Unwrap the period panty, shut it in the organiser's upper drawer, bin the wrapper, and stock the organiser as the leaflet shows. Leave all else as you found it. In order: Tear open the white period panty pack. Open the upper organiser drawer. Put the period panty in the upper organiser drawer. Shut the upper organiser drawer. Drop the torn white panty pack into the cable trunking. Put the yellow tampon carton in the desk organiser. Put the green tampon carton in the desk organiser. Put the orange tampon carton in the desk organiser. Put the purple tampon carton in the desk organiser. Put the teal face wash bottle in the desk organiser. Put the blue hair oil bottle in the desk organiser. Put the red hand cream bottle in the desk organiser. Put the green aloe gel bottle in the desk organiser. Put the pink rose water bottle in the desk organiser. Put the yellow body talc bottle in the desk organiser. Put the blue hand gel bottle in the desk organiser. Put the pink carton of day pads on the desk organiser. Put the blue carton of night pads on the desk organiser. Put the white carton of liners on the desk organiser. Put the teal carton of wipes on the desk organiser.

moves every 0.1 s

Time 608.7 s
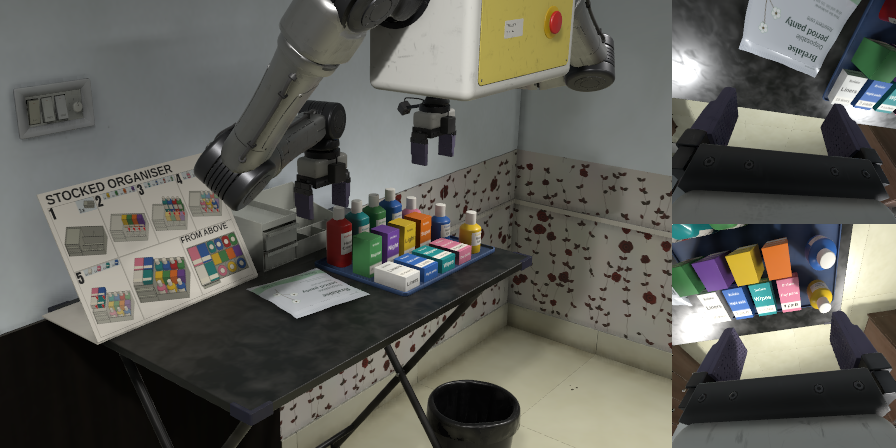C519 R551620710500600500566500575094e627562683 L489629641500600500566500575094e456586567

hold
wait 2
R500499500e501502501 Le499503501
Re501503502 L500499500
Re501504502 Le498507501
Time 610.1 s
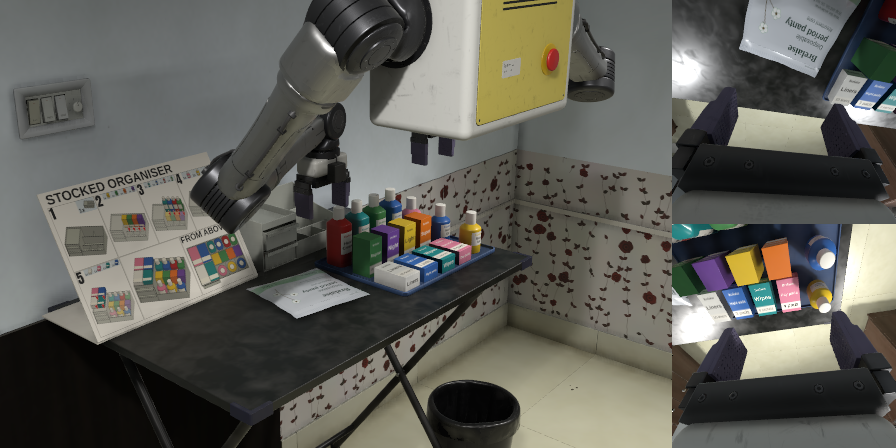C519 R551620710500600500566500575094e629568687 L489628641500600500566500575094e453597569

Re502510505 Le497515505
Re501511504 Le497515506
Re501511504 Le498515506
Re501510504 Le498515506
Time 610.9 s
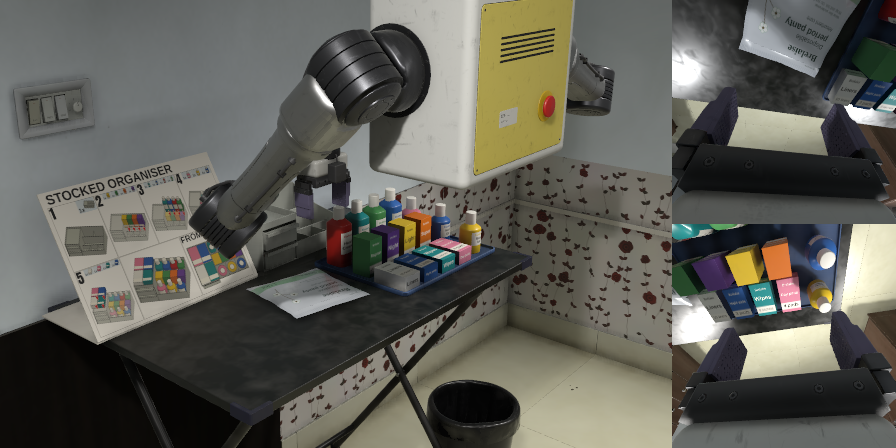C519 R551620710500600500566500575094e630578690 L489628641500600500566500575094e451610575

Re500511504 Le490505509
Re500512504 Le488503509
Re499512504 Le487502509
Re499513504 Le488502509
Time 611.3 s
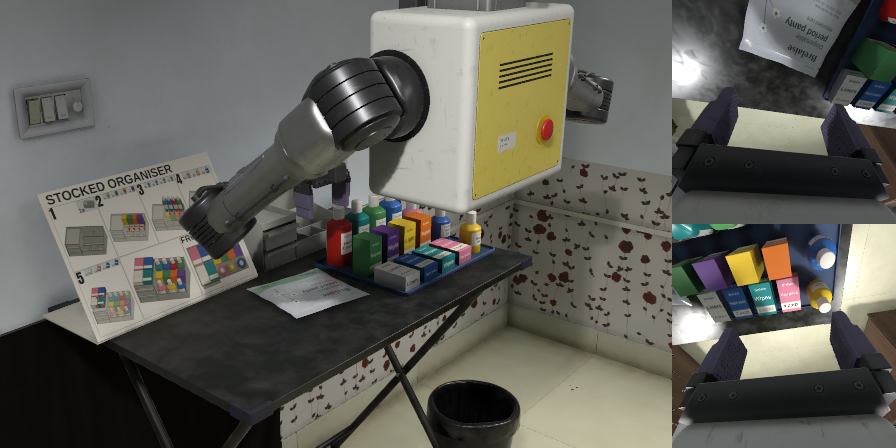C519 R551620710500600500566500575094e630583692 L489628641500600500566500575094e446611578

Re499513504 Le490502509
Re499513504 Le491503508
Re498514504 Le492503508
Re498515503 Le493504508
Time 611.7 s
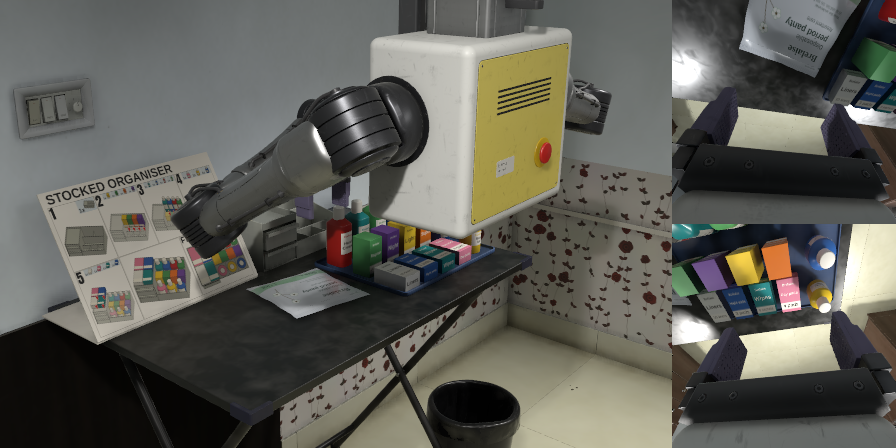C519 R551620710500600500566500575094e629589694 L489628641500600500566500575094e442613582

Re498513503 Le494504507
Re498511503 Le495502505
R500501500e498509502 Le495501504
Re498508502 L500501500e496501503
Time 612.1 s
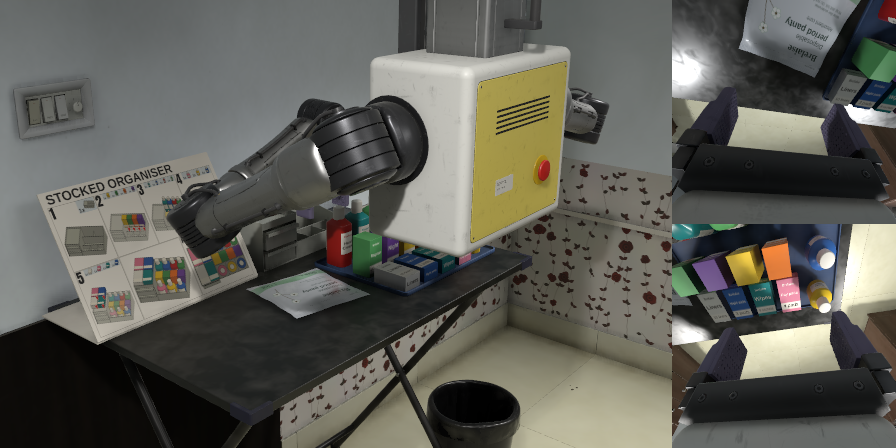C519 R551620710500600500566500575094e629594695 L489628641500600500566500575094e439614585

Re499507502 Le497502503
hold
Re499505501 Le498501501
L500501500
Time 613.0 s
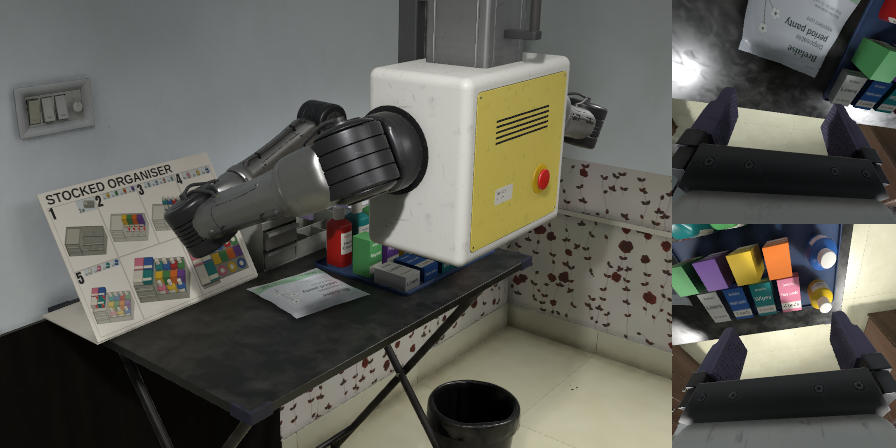C519 R550621709500600500566500575094e628596696 L488629642500600500566500575094e437613585

R484516478500502500460e492500505 L478522512500503500460e482479492
R479521470500503500460e486507506 L470529517500504500500e482477491
R476525464500503500460e479521505 L465534519500505500460e488488492
R475527461500503500460e474527504 L464536520500505500500e495501493
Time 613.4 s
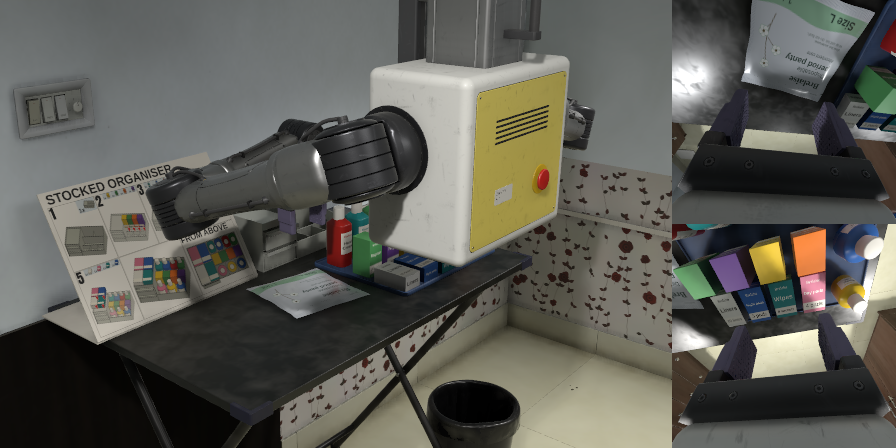C519 R542630697500600501569499573065e621600698 L476641649500600499571501571068e431605582

R475528460499503500463e472524505 L464538521501505500500
R475528462499503501500e470523503 L464538521501505500500
R474527462500503501500e467524502 L465536520501506500500
R474527461500503500500e464526500 L468533518500505500500e509512504
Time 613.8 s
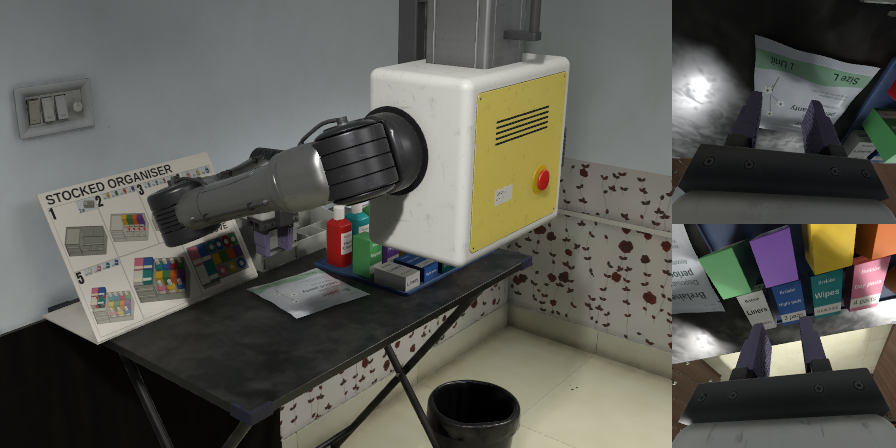C519 R530642680500600500572500569029e608611700 L461657658500600500576500565046e432609582

R474527461500503500500e463524499 L476525514500504500500
R474527462500504500500e462525496 L486516509
R475527462499504500500e461522494 L493508505
R475527461499503500500e462524490
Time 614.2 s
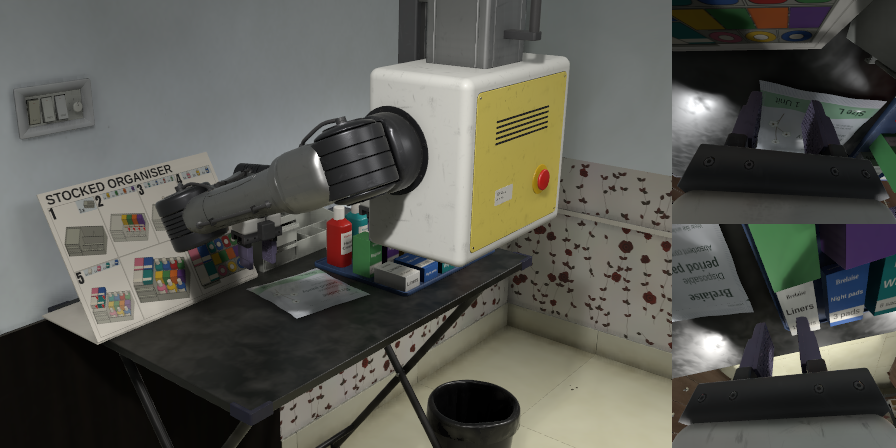C519 R519654663501600500576499565028e591622698 L453665662500600500578500562046e434611583

R476526463500502501500e465527485
R478524466500502501500e469526483
R483517475500502500500e475514490
R489511484500502500500e482502497
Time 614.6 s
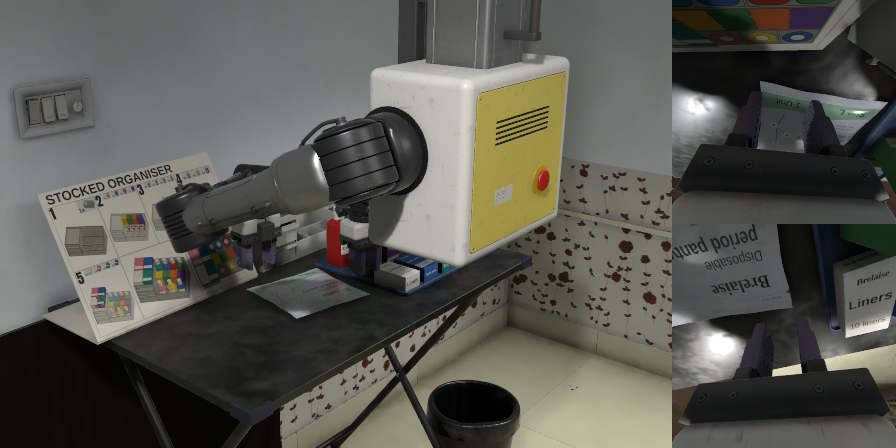C519 R510663649500600500578500563028e577632692 L453665662500600500578500562046e434612583

R495505494e492498501
hold
R501500500
hold
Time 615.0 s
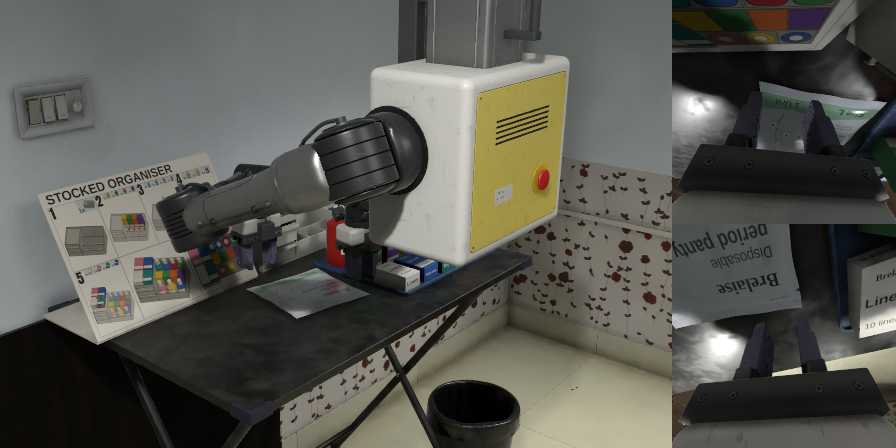C519 R508665646500600500579500562028e574631693 L453665662500600500578500562046e434612583

R500501500
R500504500 L500504500
R501509500 L500509500500501500500
R501515500 L501516500
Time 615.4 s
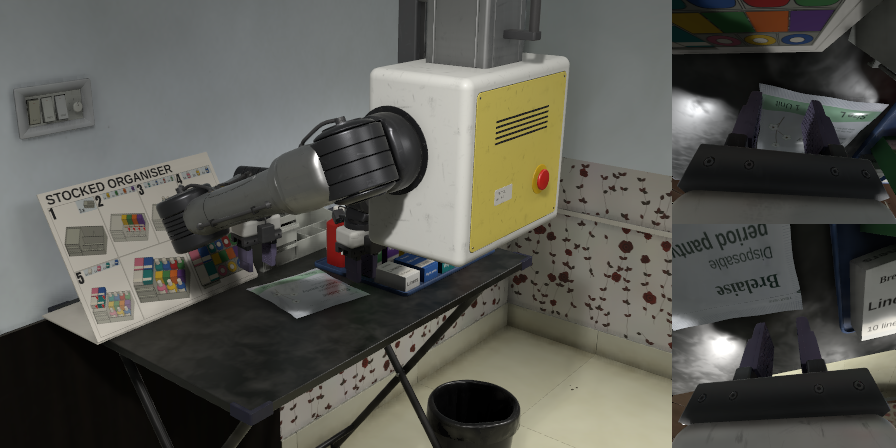C519 R508667646500600500579500562028e575632692 L453667662500600500579500562046e435612583

R500520500 L501521500
R500522500 L500522500
R500520500 L500520500
R501516500 L500516500
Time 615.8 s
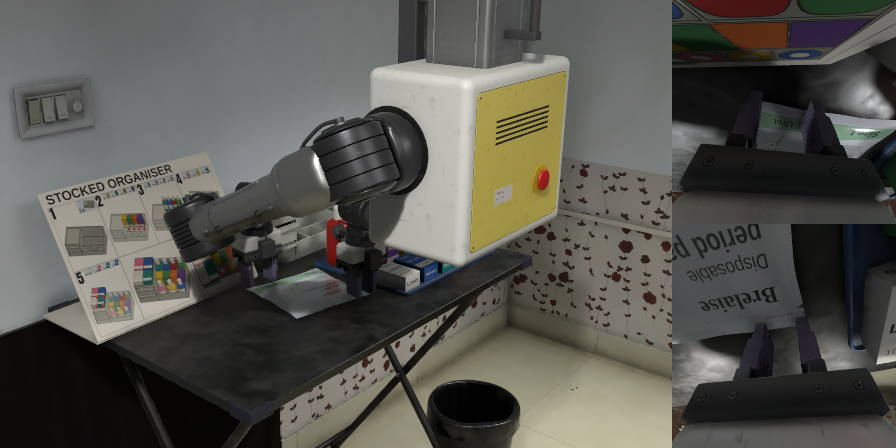C519 R508676646500600500579500562028e577634690 L453676662500600500579500562046e438617583

R500511500 L500511500
R500507500 L500507500
R500504500 L500505499
hold
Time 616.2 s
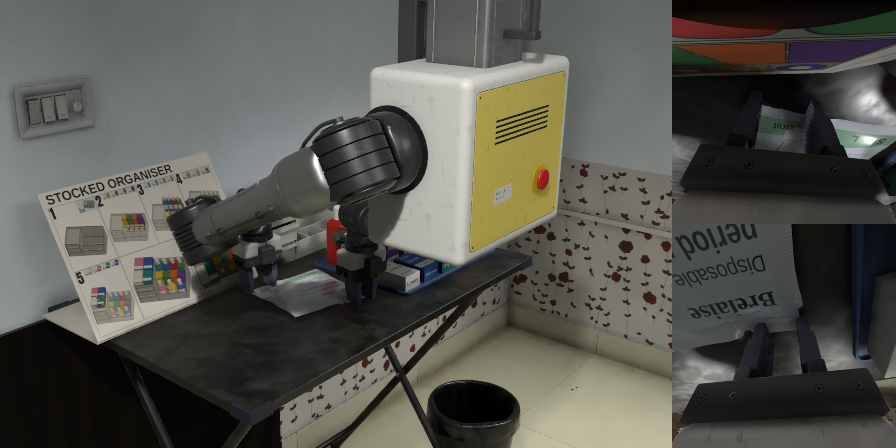C519 R508679647499600500579500562028e578635689 L453679663501600500579499561046e439618583

R501505499499500499495 L500505498500500501495
R500504499 L501505499
R499505498 L502505499
R498505497 L504505501
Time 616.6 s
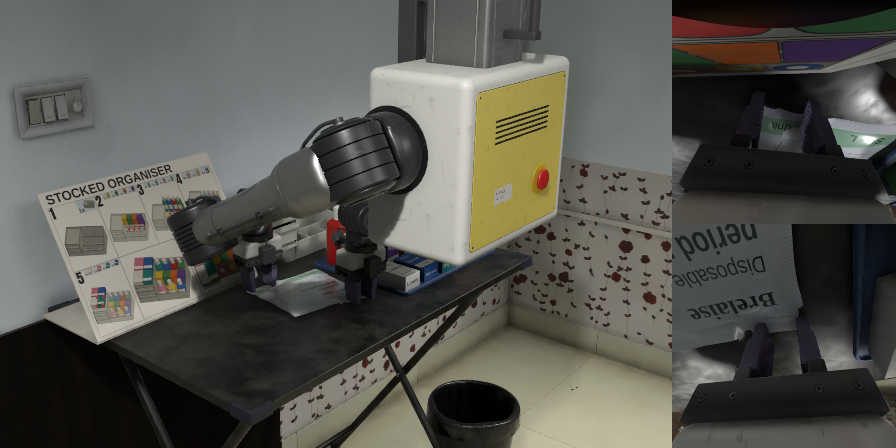C519 R508679647500600500579500562028e577635689 L453679663501600501579499561041e439618584

R497505495 L505505501499500501495
R497504494500500500495 L507505502
R497504494 L508505502500500501495
R498504495499500499495 L508505502
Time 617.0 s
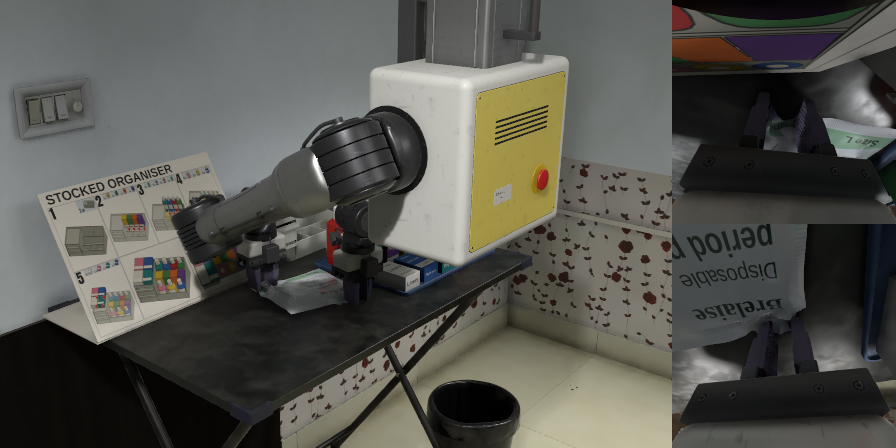C519 R506679645499600501579500562019e575636688 L455679665500600500579500561032e440618586

R499504497 L507505502500500500495
R500504498499500499495 L505505501
L504505500500500501495
R502504498499500499497
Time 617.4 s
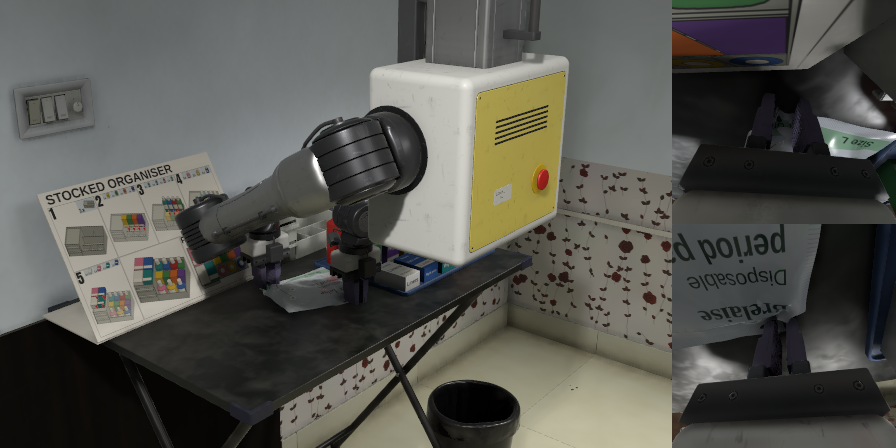C519 R505679645499600500579500562009e574636688 L457679666501600500579499561023e442618587

L502505498499500501495
R502505498500500499497
L500505498500499500495
hold
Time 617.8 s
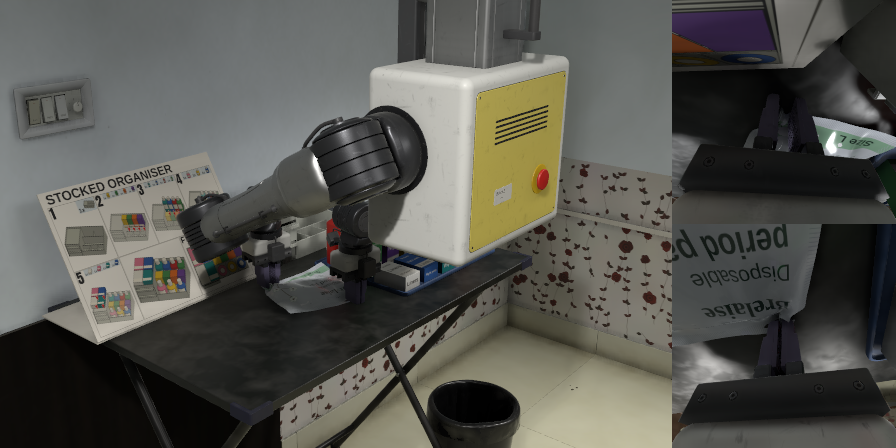C519 R505679645499600501579500562001e574637688 L458679667501600500579499561014e442618587

R503504498499500499500 L499505497500500501496
hold
R502504498499500499505 L499505497500500501497
hold
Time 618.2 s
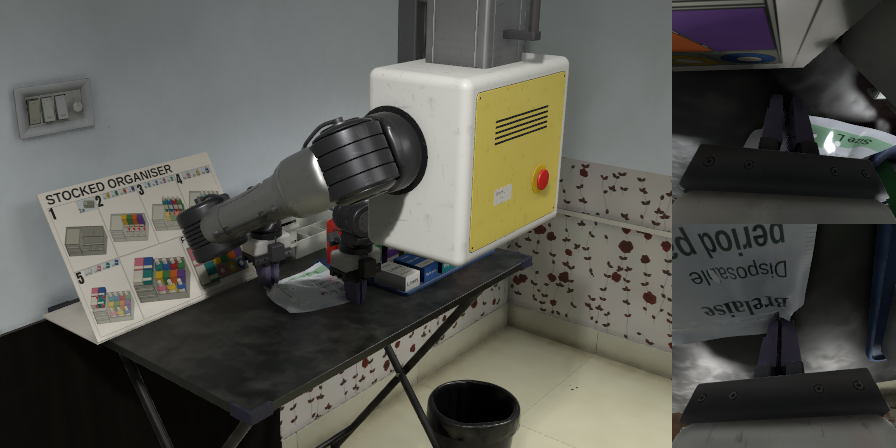C519 R505679645499600500579501562001e574636688 L458679667501600500579499561008e442618587

L499505497499500501497
hold
hold
hold
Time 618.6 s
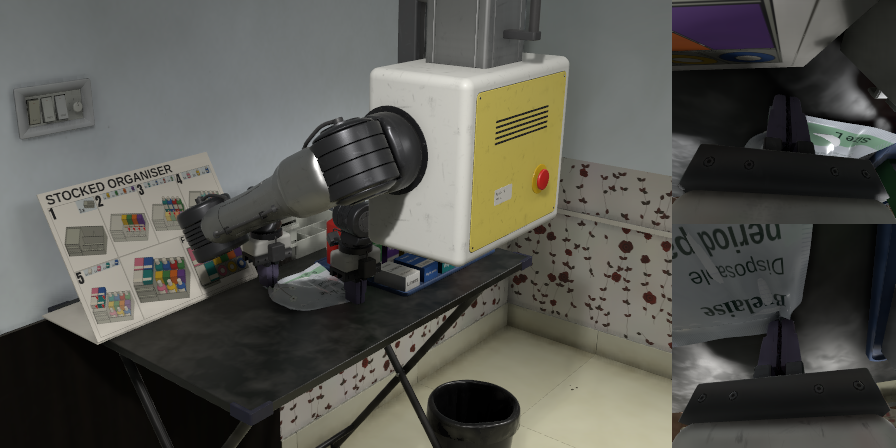C519 R505679645499600500579501562001e574636688 L458679667501600500579500561002e442618587

L499505498500499501497
hold
hold
R503503495 L499505497500500501505
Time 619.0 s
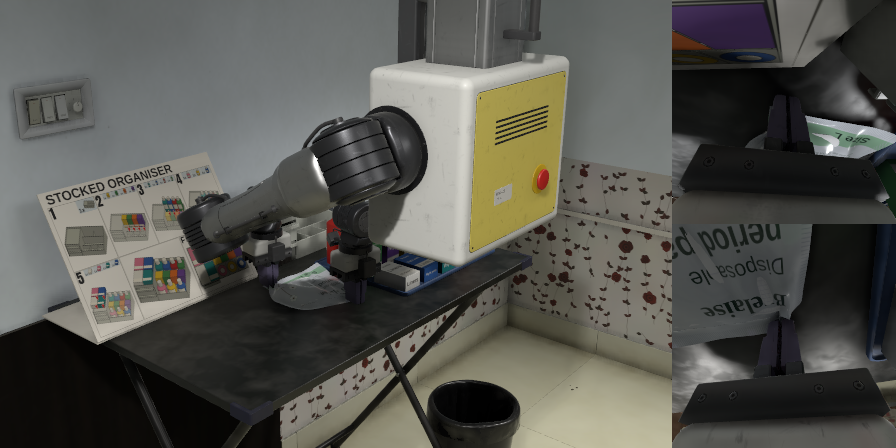C519 R505679645499600500579501562001e574636688 L458679667501600500579500562002e442618587

R502501491
R502497485
R502493480
R501491477
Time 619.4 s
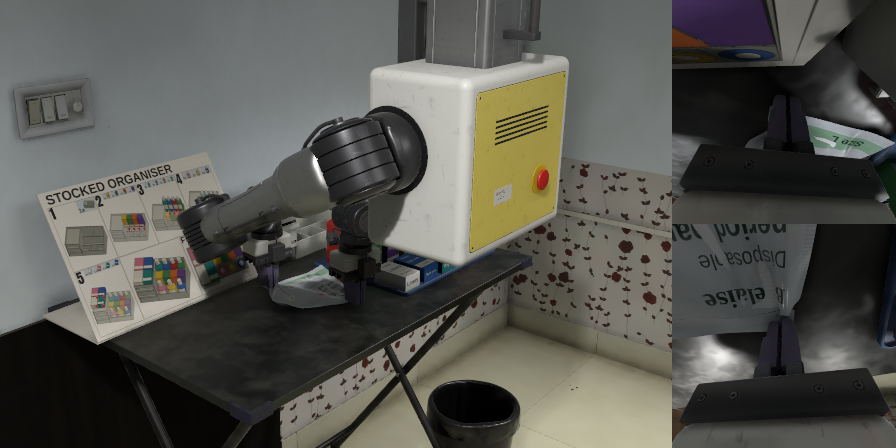C519 R504676639499600500579501561001e572638686 L458679666501600499579500561002e442618587

R501491475 L498505498
R500493474e483506491
R497495475e481506491
R495496476e479502493
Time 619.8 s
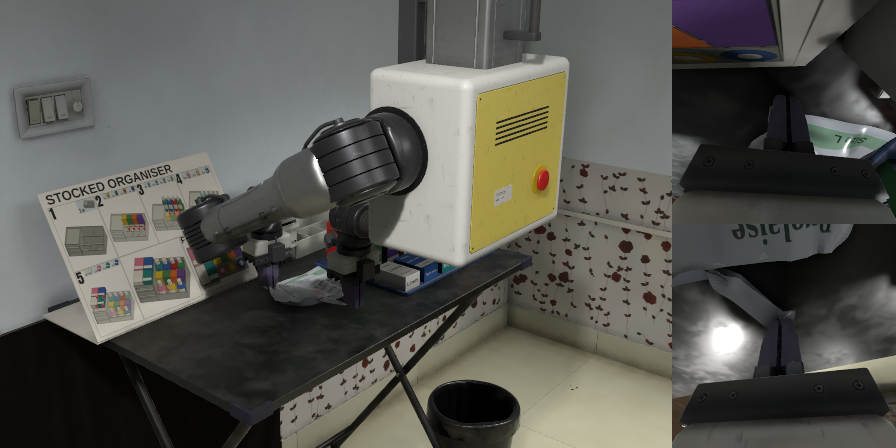C519 R503674629500600500579500562001e565641683 L458679666501600500579500561002e442618587

R494496476e476497495
R494497477e474495496
R493498477e474495496
R493498476e476498492
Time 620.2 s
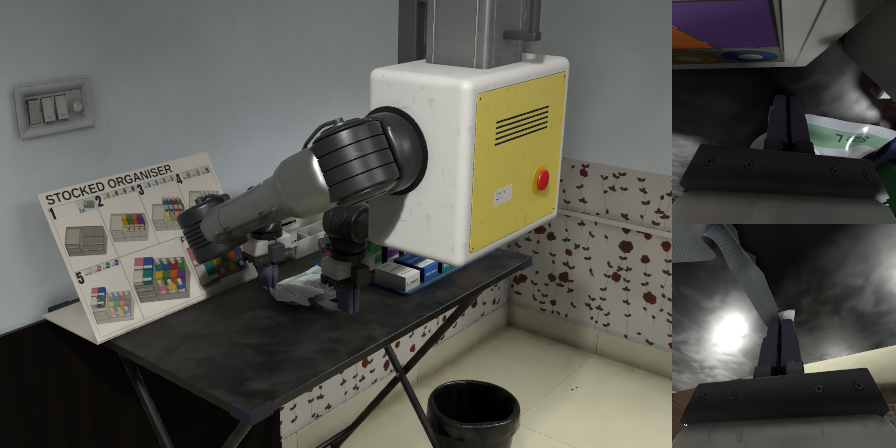C519 R501673620500600500579500562001e554639681 L458679666500600499579500562002e442618587

R492498477e476498490
R492499478e475496492
R492500481e479498491
R494500485e487501491
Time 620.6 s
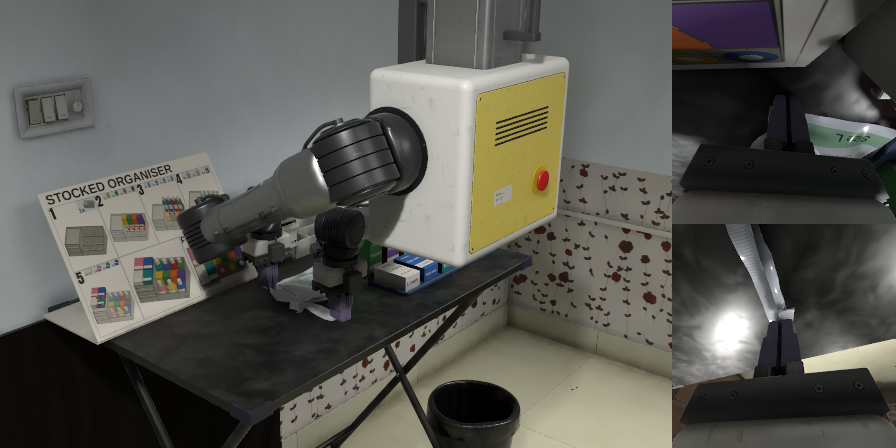C519 R497672610500600500579500562001e544638677 L458679666500600500579500562002e442618587

R497500490
R499500494
hold
R501500499
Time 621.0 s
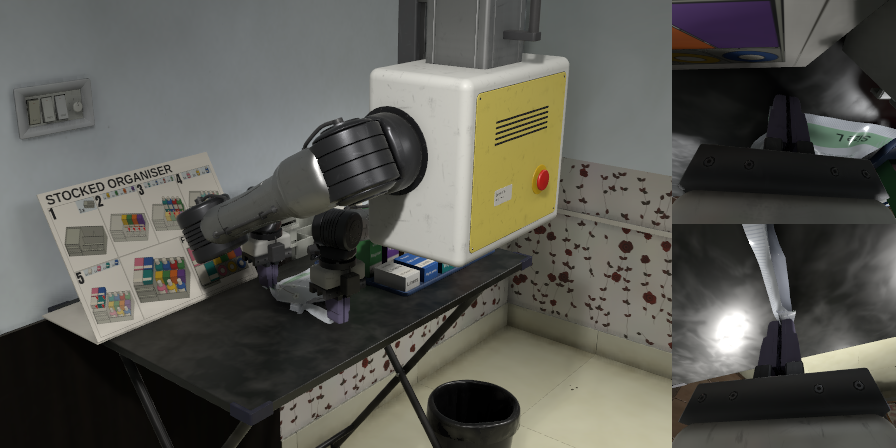C519 R496672608500600500579500562001e542639675 L458679666500600500579500562002e442618587

hold
R501500499
R500500497e497497500
R500500495e493495501
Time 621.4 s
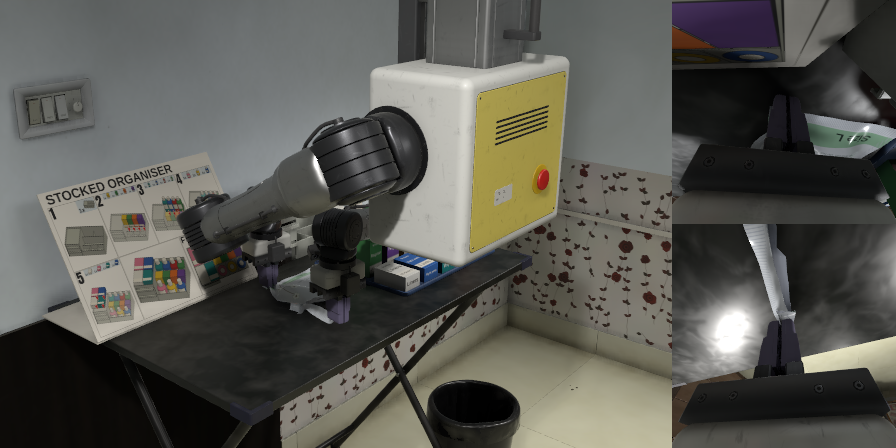C519 R496672608500600500579500562001e541638675 L458679666500600500579500562002e442618587

R500500494e493495500
R500500494e494497499
R499500494e494498498
R499501494e494498498
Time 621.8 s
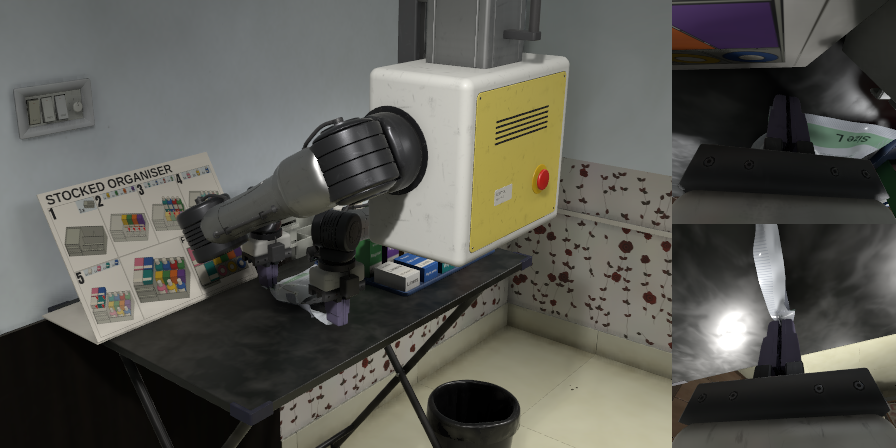C519 R495672605500600500579500562001e538637674 L458679666500600500579500561002e442618587

R500500494
R500500494
R500500493
R500500493
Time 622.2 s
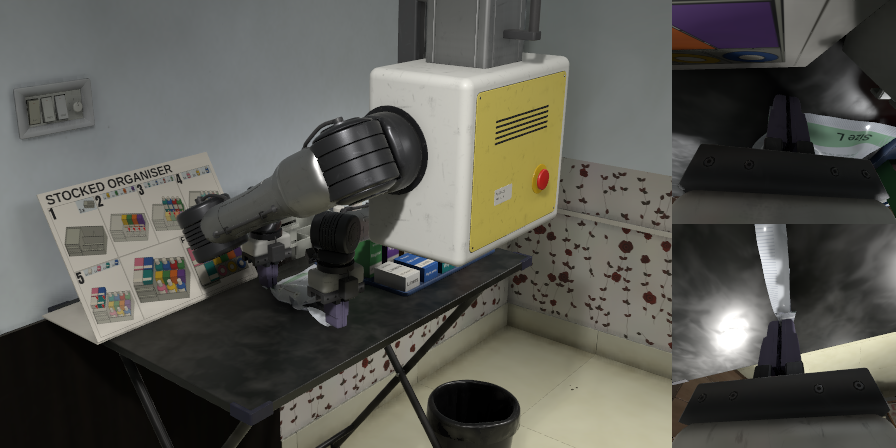C519 R495672603500600500579500562001e536637673 L458679666500600499579500561002e442618587

R500500492
R501500492
R500500493
R500500494
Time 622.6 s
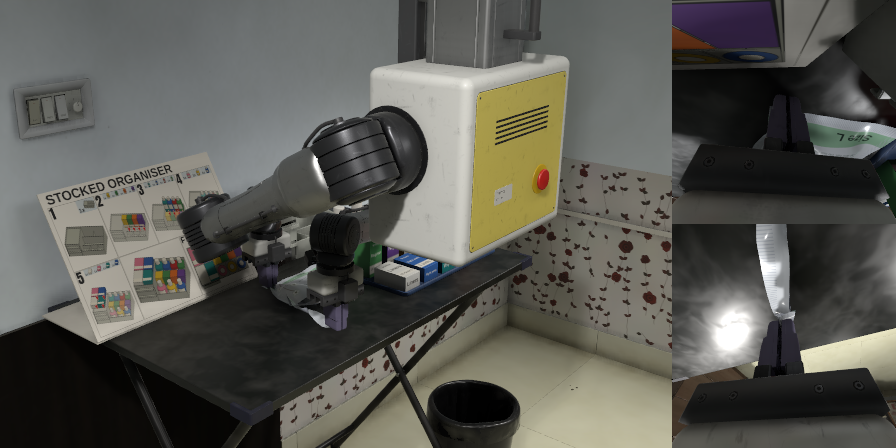C519 R495672600500600500579500562001e535638671 L458679666500600500579500562002e442618587

R500500494
R500500494
R500500493e494498498
R501501493e493497498
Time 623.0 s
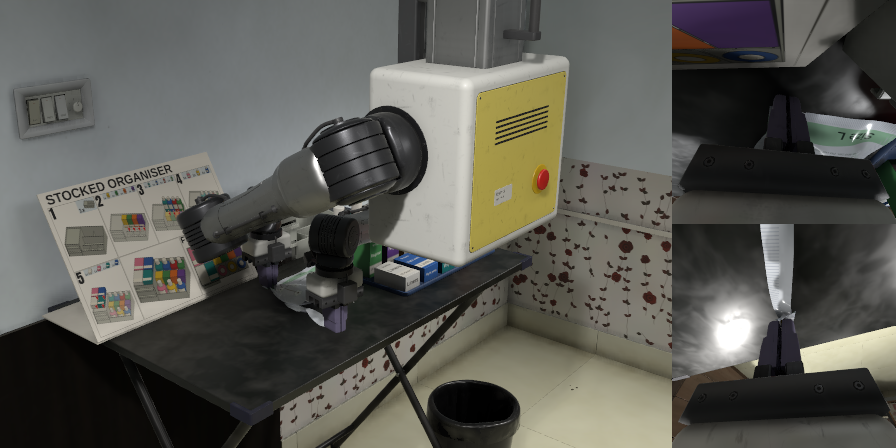C519 R494672598500600500579500562001e533638669 L458679666500600499579500561002e442618587

R502501493e494498498
R501500499500500500500e501500500 L501500499500500500500
hold
hold
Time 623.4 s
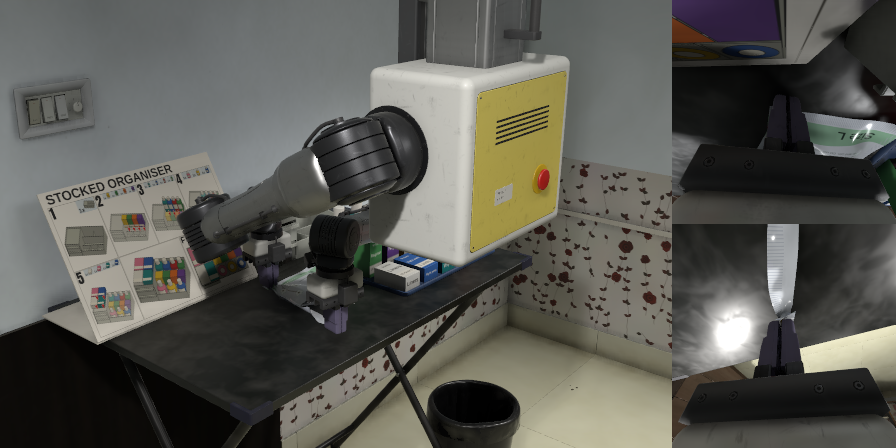C519 R495672598500600500579500562001e533637669 L458679666501600499579500561002e442618587

hold
hold
R500500500
R500500500499500500524
hold
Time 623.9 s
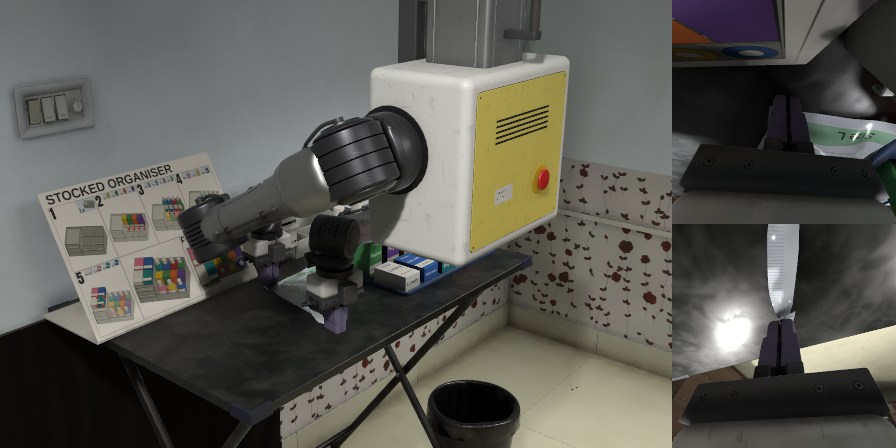C519 R494672598500600500579500562001e533637669 L458679666501600499579500561002e442618587

hold
hold
hold
hold
